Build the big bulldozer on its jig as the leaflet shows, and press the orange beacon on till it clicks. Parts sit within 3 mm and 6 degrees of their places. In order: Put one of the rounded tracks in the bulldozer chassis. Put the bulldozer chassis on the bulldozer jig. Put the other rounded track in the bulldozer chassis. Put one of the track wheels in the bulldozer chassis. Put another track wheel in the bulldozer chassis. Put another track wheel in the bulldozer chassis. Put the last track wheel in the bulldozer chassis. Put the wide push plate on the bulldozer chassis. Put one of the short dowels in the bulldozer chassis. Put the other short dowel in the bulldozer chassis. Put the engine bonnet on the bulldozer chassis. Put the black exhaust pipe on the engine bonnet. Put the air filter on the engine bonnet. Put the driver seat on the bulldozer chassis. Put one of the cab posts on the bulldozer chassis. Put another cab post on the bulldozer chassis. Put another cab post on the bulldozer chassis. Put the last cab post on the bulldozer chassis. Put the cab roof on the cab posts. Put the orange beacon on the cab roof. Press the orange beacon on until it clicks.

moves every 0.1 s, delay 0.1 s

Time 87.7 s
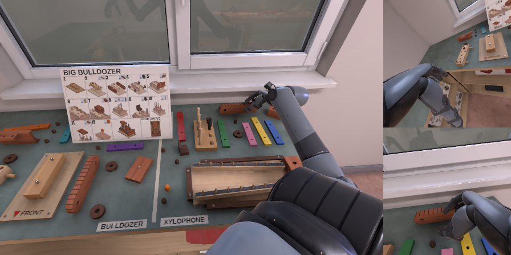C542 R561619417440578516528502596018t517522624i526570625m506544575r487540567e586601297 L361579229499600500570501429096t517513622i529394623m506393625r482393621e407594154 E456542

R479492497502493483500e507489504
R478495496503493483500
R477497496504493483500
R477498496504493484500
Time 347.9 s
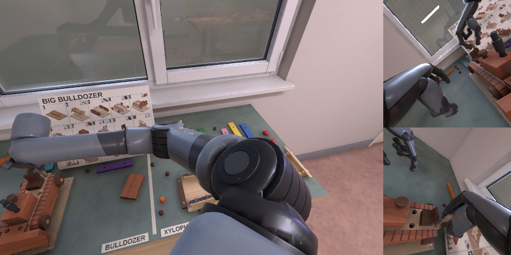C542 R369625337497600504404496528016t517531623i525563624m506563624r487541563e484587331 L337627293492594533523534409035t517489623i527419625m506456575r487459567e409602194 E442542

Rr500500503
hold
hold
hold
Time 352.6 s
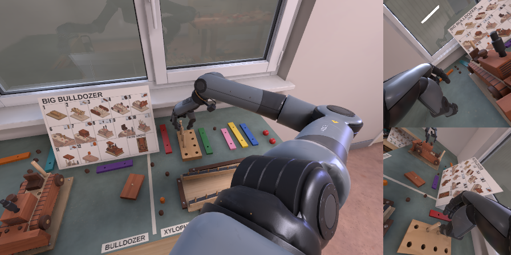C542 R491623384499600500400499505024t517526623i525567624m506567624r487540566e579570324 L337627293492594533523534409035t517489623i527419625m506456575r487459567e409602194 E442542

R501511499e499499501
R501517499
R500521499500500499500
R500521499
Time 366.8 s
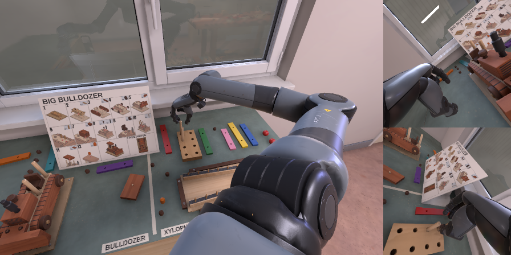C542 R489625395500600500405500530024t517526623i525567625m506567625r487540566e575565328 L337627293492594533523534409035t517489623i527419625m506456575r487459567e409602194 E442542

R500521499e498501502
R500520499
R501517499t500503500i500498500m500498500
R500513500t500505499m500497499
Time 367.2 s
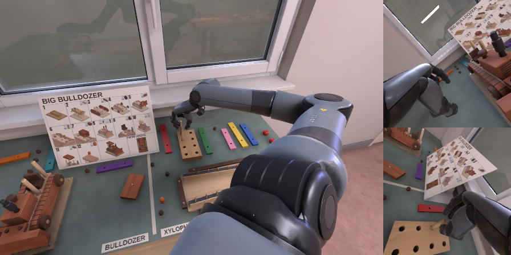C542 R489633395500600500405500531024t517526623i525567625m506567625r487540566e575565328 L337627293492594533523534409035t517489623i527419625m506456575r487459567e409602194 E442542

R500509500t500502500m500498500
R500505500t500505499i500497499m500497499
Rt501510497i500495498m500495498r500500498
Rt500499500i500499500m500499500r500500501
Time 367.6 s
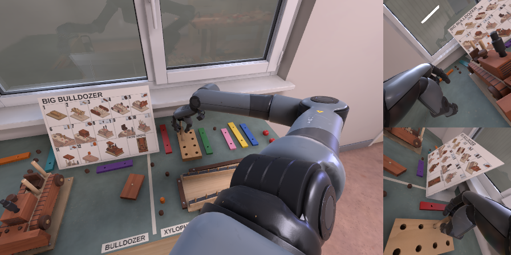C542 R489637395500600500405500531016t517531623i525564624m506564624r487540566e574567329 L337627293492594533523534409035t517489623i527419625m506456575r487459567e409602194 E442542

Rt500498501i500500501m500499501
Rt499498502i500499501m500498501
Ri500497500m500496500
Rt500503500i500495500m500495500
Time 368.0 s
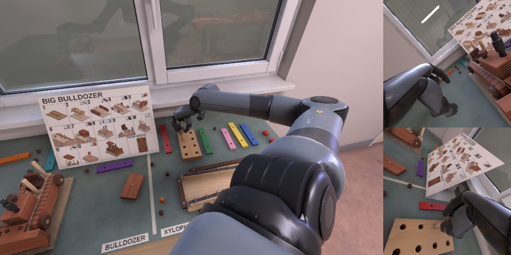C542 R489636395500600500405500531013t517532623i525562624m506561624r487540567e574567329 L337627293492594533523534409035t517489623i527419625m506456575r487459567e409602194 E442542

Rt500504500m500496500
Rt500504500i500496500m500496500
Ri500495500m500495500
Rt500499500i500497500m500500501
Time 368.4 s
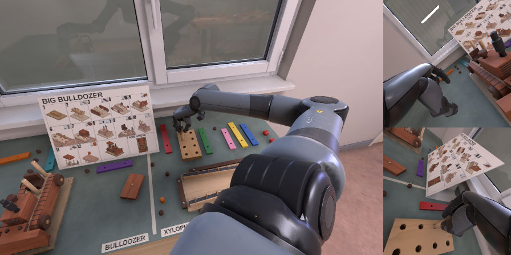C542 R489636395500600500405500531006t517535624i524558625m506556625r487540567e574567329 L337627293492594533523534409035t517489623i527419625m506456575r487459567e409602194 E442542

Rt501507498i500497499m500498499r500500499
Rt502516494i500495497m500495496r500500497
Rt503522492i499492496m500491495
Rt502516494i499492497m500493496r500500497
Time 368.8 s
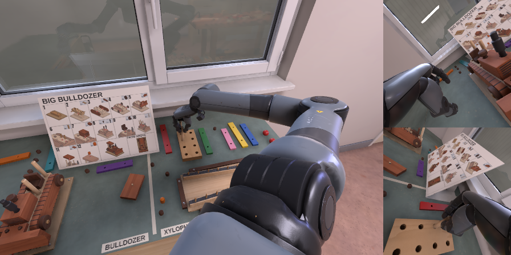C542 R489636395500600500405500531002t517537623i524557624m506555624r487540565e574567329 L337627293492594533523534409035t517489623i527419625m506456575r487459567e409602194 E442542

Rt502515495i499490497r500500497
Rr500500497
Rt502515494i499489496r500500497
Rt502516494m500493497r500500497
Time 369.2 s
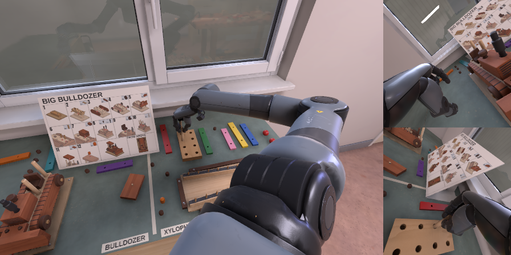C542 R489636395500600500405500531001t517538623i524557625m506554623r487540562e574567329 L337627293492594533523534409035t517489623i527419625m506456575r487459567e409602194 E442542

Re500518495
Rt502517494r500501497e499537489
R501499500t502517493e495545487
Re491544487
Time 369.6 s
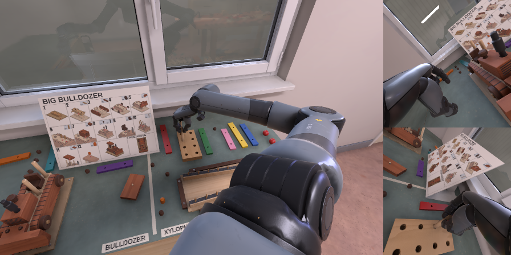C542 R489637395500600500405500531001t517538623i524557625m506554624r487541558e573580325 L337627293492594533523534409035t517489623i527419625m506456575r487459567e409602194 E442542

Ri499489495r500501499e486542487
Re482541487
R500500500e477539488
Re474536488
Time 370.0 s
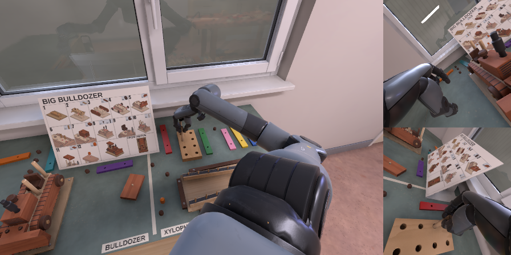C542 R489637395499600500405499531001t517538623i524557624m506554624r487542557e566598319 L337627293492594533523534409035t517489623i527419625m506456575r487459567e409602194 E442542

Re470533489
R500500501e467531490
Re464528490
R501500500e465522491
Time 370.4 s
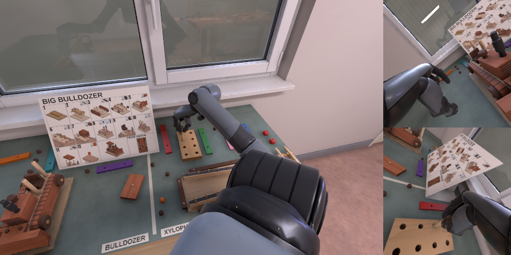C542 R489636395499600500405499530001t517538623i524557624m506554624r487542557e551612314 L337627293492594533523534409035t517489623i527419625m506456575r487459567e409602194 E442542

Re478512495
hold
R500499500500501499500
hold
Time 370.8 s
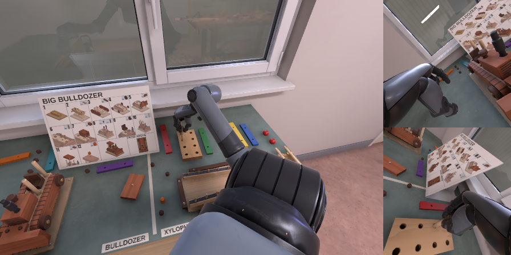C542 R489637395499600500405499531001t517538623i524557624m506554624r487542557e546615313 L337627293492594533523534409035t517489623i527419625m506456575r487459567e409602194 E442542

R500500500
R500498500
R500492500
R500485500
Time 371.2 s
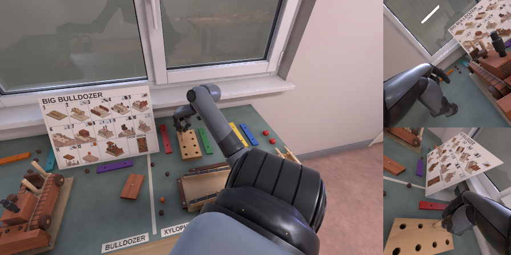C542 R489636395500600500405500531001t517538623i524557624m506554624r487542557e546615313 L337627293492594533523534409035t517489623i527419625m506456575r487459567e409602194 E442542

R500481499
R499478498
R496476496
R490477492
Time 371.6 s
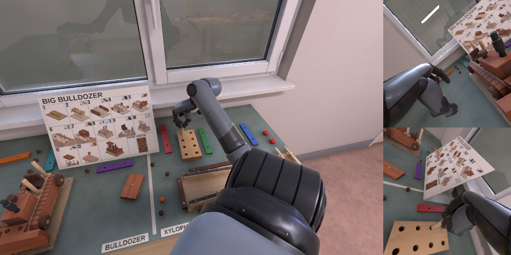C542 R488627394500600500405500531001t517538623i524557624m506554624r487542557e546613316 L337627293492594533523534409035t517489623i527419625m506456575r487459567e409602194 E442542

R480481483500501501500
R471484475500502501500
R465485469500502501500
R461485466500502501500
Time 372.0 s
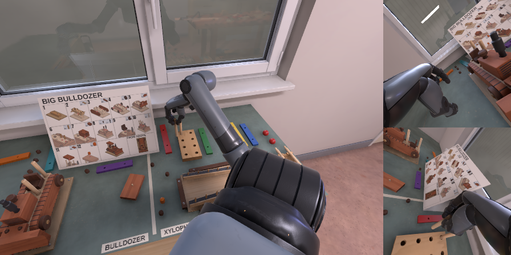C542 R478619386499600500406499533001t517538623i524557624m506554624r487542557e543615314 L337627293492594533523534409035t517489623i527419625m506456575r487459567e409602194 E442542

R459487467500502501500
R457489469500502501500e481506498
R456492470500503501500e478505499
R455494471500503501500e477504500
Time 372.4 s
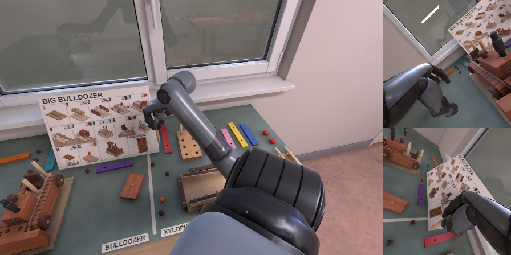C542 R460614372498600501407498537001t517538623i524557624m506554624r487542557e535617314 L337627293491594533523534409035t517489623i527419625m506456575r487459567e409602194 E442542

R454495472500502501500
R453496473500502501500
R453497475501502501500
R453498475501502502500
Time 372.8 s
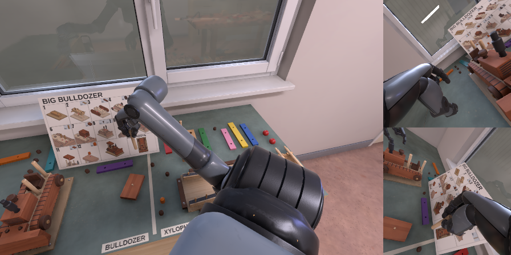C542 R440612360498600501409497540001t517538623i524557624m506554624r487542557e524617315 L337627293491594533523534409035t517489623i527419625m506456575r487459567e409602194 E442542

R452499475500503502500
R452499476500503501500
R452500476501503501500
R452500476
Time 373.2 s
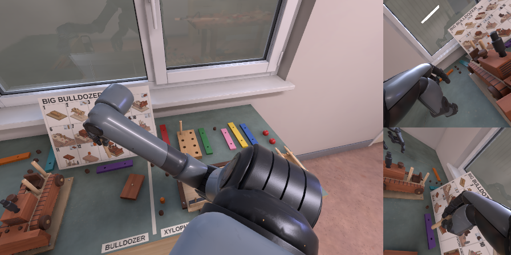C542 R418611349497600502410496544001t517538623i524557624m506554624r487542557e509616315 L337627293491594533523534409035t517489623i527419625m506456575r487459567e409602194 E442542

R452500476501502501500
R452500476500503502500
R452500476500503502500
R452500477501502501500
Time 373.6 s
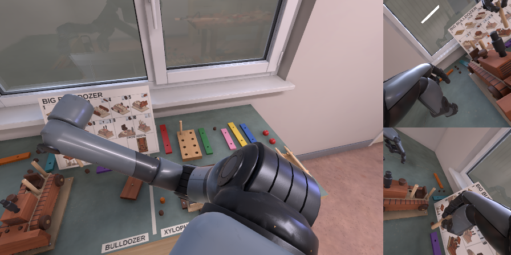C542 R397611338496600503412495548001t517538623i524557624m506554624r487542557e494612313 L337627293491594533523534409035t517489623i527419625m506456575r487459567e409602194 E442542

R453500477501502501500
R456500479501502501500e471482498
R463500483500502502500e477481503
R470500486e481483502
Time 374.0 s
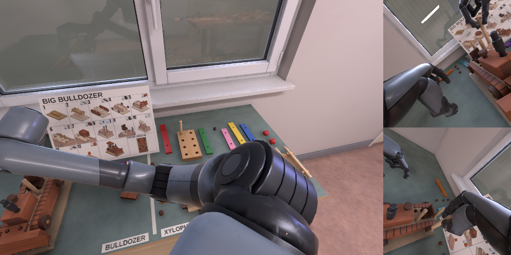C542 R377611329495600505414493551001t517538623i524557624m506554624r487542557e480604311 L337627293492594533523534409035t517489623i527419625m506456575r487459567e409602194 E442542

R474500484500500501500e483483502
R478502482e485487499
R484506481t501516494i499488496r500501499e490493496
R489510484e495496499
